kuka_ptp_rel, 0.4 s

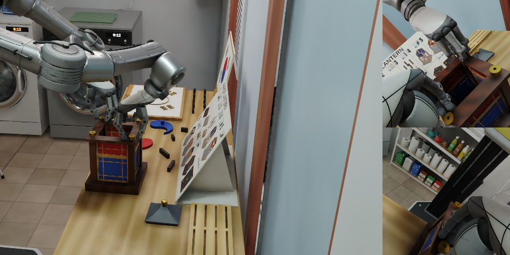R joints 71 25 -70 74 108 -103 -116, 582 -60 196, 1 0 -100, -100 0 -1, 24, tips 15 30 134, 25 71 136, 6 71 135, -11 43 71. L joints 37 38 -73 136 9 -95 79, 461 62 196, 0 0 -100, -98 21 0, 23, tips 15 -31 134, 25 -70 135, 7 -70 135, -11 -43 71. Torso joints 850. Base. Camera 848 -1397 842, -6 91 -41, 100 9 4

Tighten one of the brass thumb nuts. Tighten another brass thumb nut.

R: PTP_REL {A1 -0.36, A2 0.26, A3 0.67, A4 -0.26, A5 0.51, A6 1.19, A7 2.66}
R: GRIP(12.9)
R: SET_thumb({thumb_x 1.2, thumb_y 4.1, thumb_z 0.0})
R: SET_index({index_x -0.1, index_y -8.6, index_z -0.6})
R: SET_middle({middle_x 0.0, middle_y -7.1, middle_z 0.0})
L: PTP_REL {A1 0.34, A2 1.38, A3 -0.05, A4 0.25, A5 1.17, A6 3.14, A7 -2.54}
L: GRIP(12.8)
L: SET_thumb({thumb_x 1.5, thumb_y -4.6, thumb_z 0.4})
L: SET_index({index_x 0.0, index_y 4.2, index_z 0.0})
L: SET_middle({middle_x 0.0, middle_y 6.4, middle_z 0.1})
